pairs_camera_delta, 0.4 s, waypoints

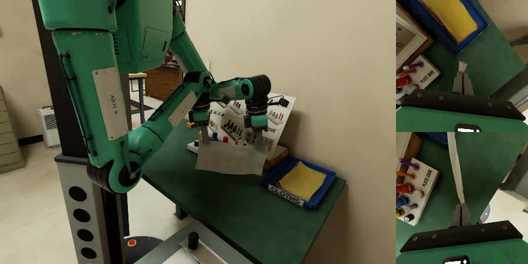R 28 30 776, 14 93 35, -10 37 -93, 2. L 216 48 759, 15 92 35, -11 37 -92, 2. Base. Camera 507, 6 -92 -38

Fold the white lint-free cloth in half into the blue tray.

R: position x=+26 y=+9 z=-20 rotation rx=+0.3 ry=-4.8 rz=-2.9 grip=-1 | L: position x=+27 y=+2 z=-1 rotation rx=+0.5 ry=-4.9 rz=-2.6 grip=-2 | base forward=+0 left=+0 turn_left=+0.0
